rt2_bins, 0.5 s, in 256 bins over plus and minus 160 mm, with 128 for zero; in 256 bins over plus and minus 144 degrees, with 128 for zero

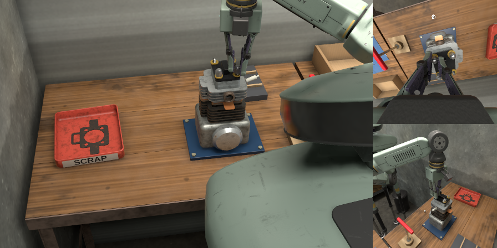R 689 -43 247, 0 0 -100, 35 94 0, 13. Base. Camera -133 288 846, 73 -19 -66, -26 -97 -2

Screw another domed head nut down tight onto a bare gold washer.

0 127 127 128 128 128 75 240 128 128 128
